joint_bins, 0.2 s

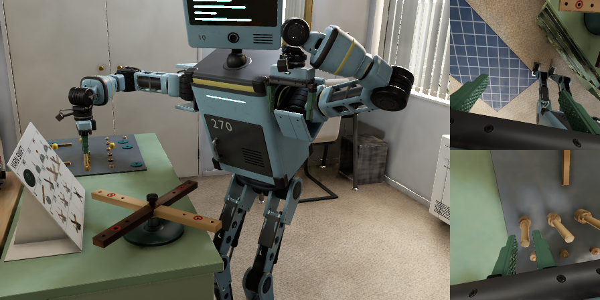R joints 116 88 -97 109 -92 86 50, 393 -504 96, 1 -1 -100, -48 -88 0, 25. L joints 166 71 -101 119 -54 115 -126, 320 351 368, 0 -1 -100, 0 -100 1, 110. Torso joints 440. Base. Camera 1346 941 643, -75 -59 -31, -62 78 1

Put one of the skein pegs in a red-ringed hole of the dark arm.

121 127 124 127 124 118 128 58 128 128 128 128 128 128 128 255 128 128 128 128
